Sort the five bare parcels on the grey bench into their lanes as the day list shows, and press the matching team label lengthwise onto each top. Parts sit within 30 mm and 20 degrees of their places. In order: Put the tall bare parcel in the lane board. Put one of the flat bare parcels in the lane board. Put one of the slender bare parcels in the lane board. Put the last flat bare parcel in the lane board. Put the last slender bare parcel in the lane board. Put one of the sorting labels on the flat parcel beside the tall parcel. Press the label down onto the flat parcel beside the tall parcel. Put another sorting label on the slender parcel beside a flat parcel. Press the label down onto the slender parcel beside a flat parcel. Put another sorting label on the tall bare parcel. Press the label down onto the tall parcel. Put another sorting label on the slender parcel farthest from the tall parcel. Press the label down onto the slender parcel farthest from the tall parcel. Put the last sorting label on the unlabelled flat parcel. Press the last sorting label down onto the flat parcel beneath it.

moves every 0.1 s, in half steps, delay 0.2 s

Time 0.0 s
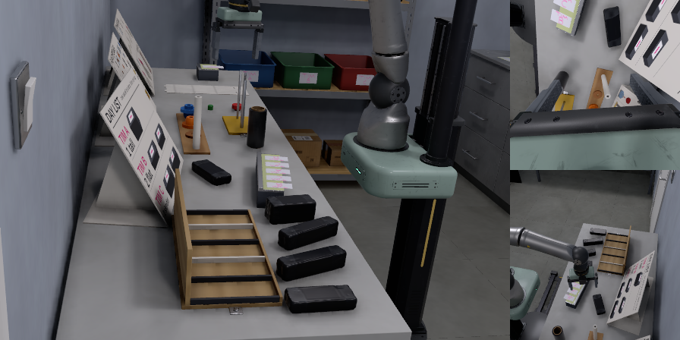C522 R495591678496600501412497452110e585518694

hold
B500503500
B500512500
B500523500
B500535500
B500545500
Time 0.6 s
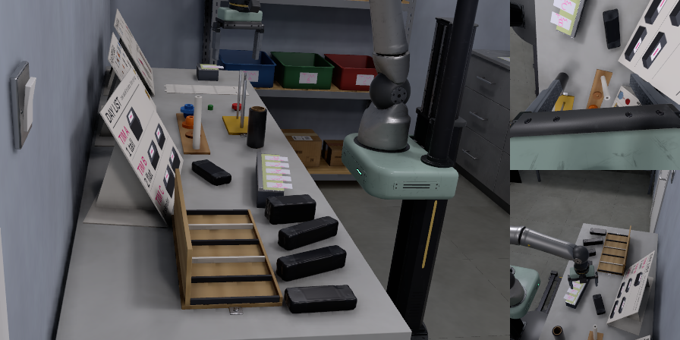C522 R496591673496600501412497452110e586518689

B499552499
B499558499
B500562500
B500564500
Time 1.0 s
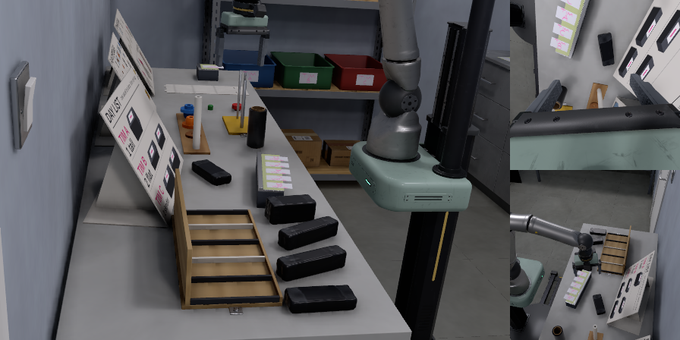C522 R500591651496600501412497452110e590518667

B500564500
B500561499
B499556499
B499549500
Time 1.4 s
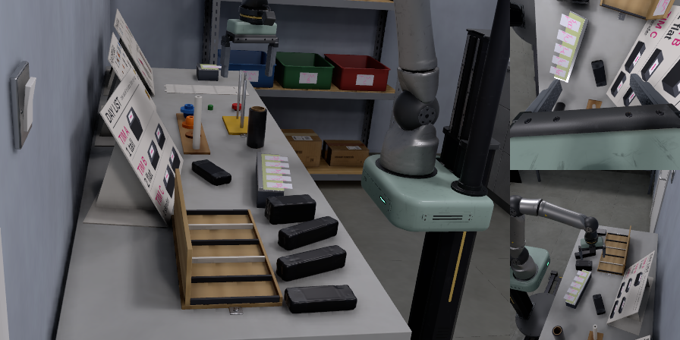C522 R504591623496600501412497452110e594518639

B500541500
B500531500
B500521500
B500509500
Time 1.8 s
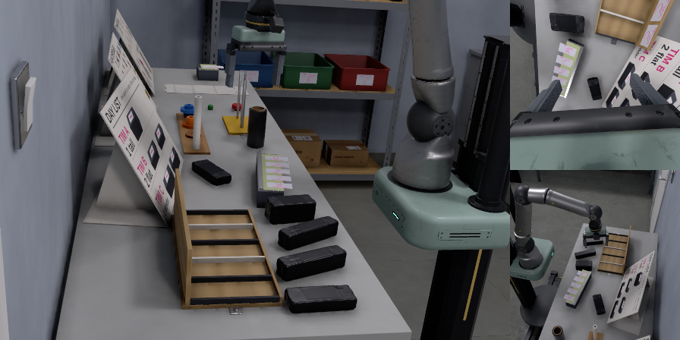C522 R508591604496600501412497452110e598518621

hold
hold
hold
hold
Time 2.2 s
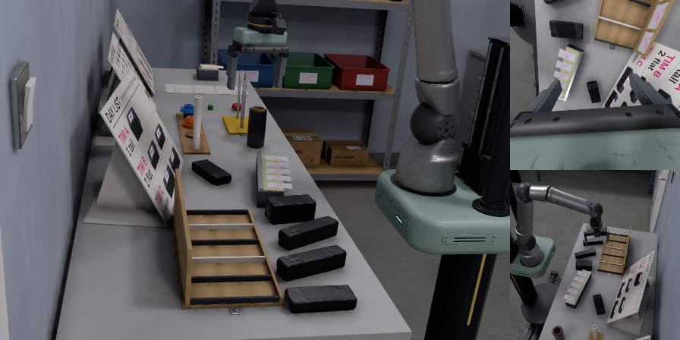C522 R508591603496600501412497452110e598518619

hold
hold
R500500500500502500500
R504500498499506502500
R510502497498514503500
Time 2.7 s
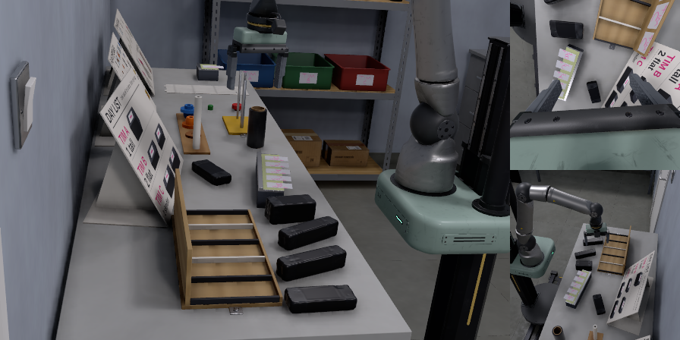C522 R508591603496600501412497453110e598518619

R514502495496522505500
R516502495494532508500
R522502494493538510500
R528504493490544510500
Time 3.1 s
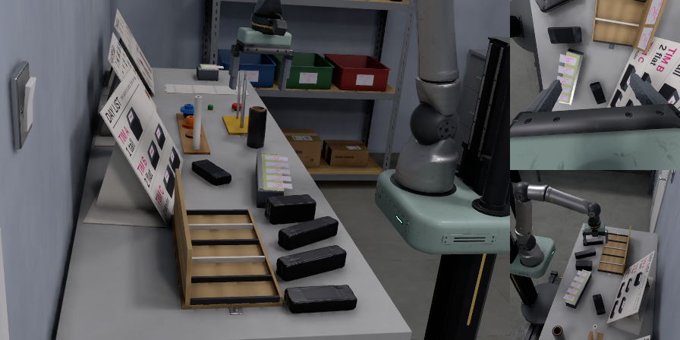C522 R511592602492600499405492469110e603516620

R532506491489550512500
R534508491487554510500
R537508490483558510500
R539510491480560510500
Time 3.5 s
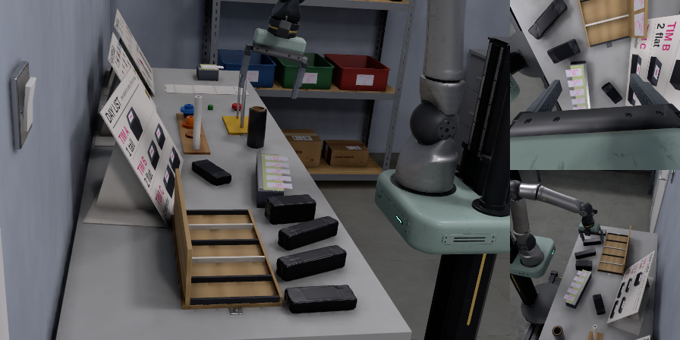C522 R518593600483598495402483507110e613515623

R540512492480560510500
R540514492478560509500
R539514494477558508500
R539514494475556507500
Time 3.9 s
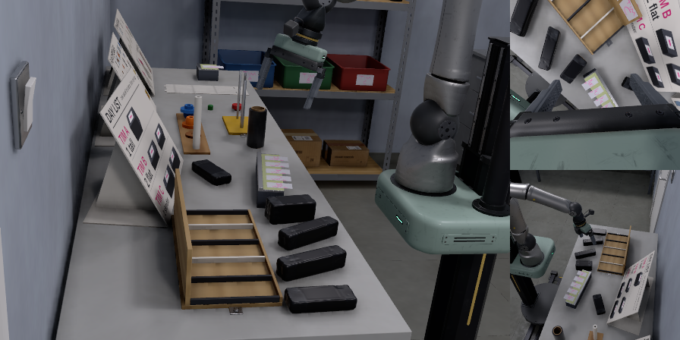C522 R526596598472595491417481553110e627515627

R535514493475552507500
R532514497478546506500e545508516
R528512499480538503500e539508519
R524512498482532501500e532508514
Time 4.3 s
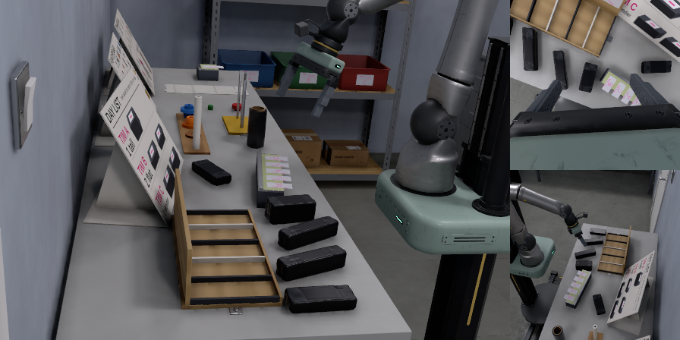C522 R534599597462592487446490584110e639517630

R518510499486526502500e526508509
R513506500490518503500
R507504500494510501500
hold
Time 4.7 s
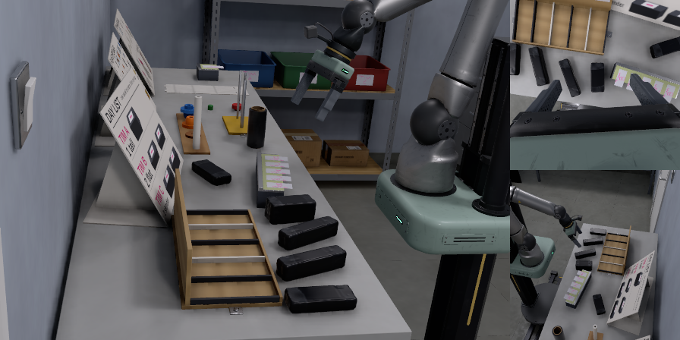C522 R538601597457589485464499593110e645518632

hold
hold
R500508500e500508503
R500524500e500524503
R501540498e500538500
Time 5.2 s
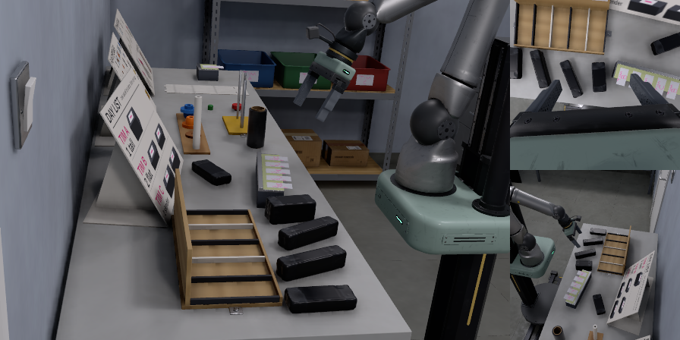C522 R539601597457589485466500594110e645519632

R500548500e498542499
R500550500e497542500
R500542500e500542500
R500528500e504542501
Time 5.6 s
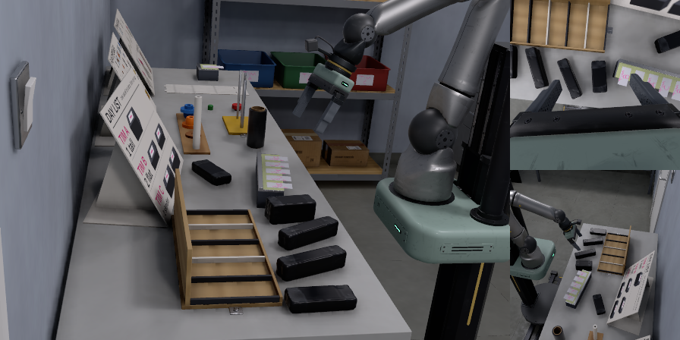C522 R539611597457589485466500594110e644528632

R500512500e504524501
hold
hold
hold
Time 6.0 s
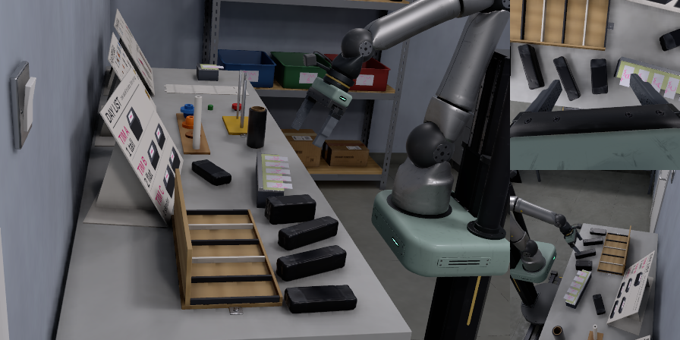C522 R539616597457589485466500594110e645533632

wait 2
R498500499
R500500497 B500499498
R501500496500498500500 B500499496
R502500494 B500500495
